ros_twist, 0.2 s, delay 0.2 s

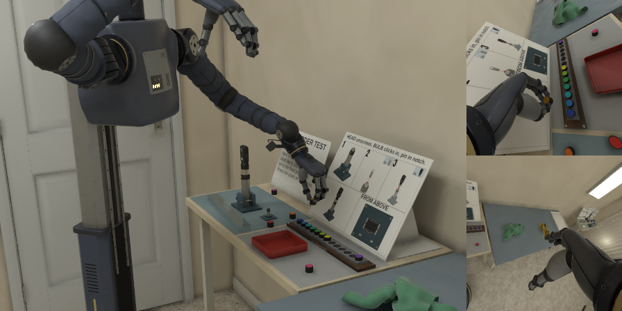R 449 -284 604, 0 0 -100, 100 0 0, 96, tips 15 -12 123, 21 106 124, 4 106 125, -13 107 122, -28 104 102. L 465 288 101, 2 -1 -100, -92 38 -2, 12, tips 15 -36 123, 23 -64 125, 5 -62 124, -10 -42 56, -22 -42 51. Base. Camera 944 -1421 705, -38 89 -25, 92 39 -4

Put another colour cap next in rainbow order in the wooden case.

right_twist: {linear: {x: 0.000, y: 0.000, z: 0.000}, angular: {x: 0.00, y: 0.00, z: 0.00}}
right_gripper: {position: 0.096}
right_thumb: {thumb_x: 0.000, thumb_y: 0.000, thumb_z: 0.000}
right_index: {index_x: 0.000, index_y: 0.000, index_z: 0.000}
right_middle: {middle_x: 0.000, middle_y: 0.000, middle_z: 0.000}
right_ring: {ring_x: 0.000, ring_y: 0.000, ring_z: 0.000}
right_little: {little_x: 0.000, little_y: 0.000, little_z: 0.000}
left_twist: {linear: {x: 0.083, y: -0.146, z: -0.008}, angular: {x: 0.02, y: -0.02, z: 0.69}}
left_gripper: {position: 0.000}
left_thumb: {thumb_x: 0.000, thumb_y: 0.000, thumb_z: 0.000}
left_index: {index_x: 0.000, index_y: 0.000, index_z: 0.000}
left_middle: {middle_x: 0.000, middle_y: 0.000, middle_z: 0.000}
left_ring: {ring_x: 0.000, ring_y: 0.000, ring_z: 0.000}
left_little: {little_x: 0.000, little_y: 0.000, little_z: 0.000}
cmd_vel: {linear: {x: 0.000, y: 0.000}, angular: {z: 0.00}}
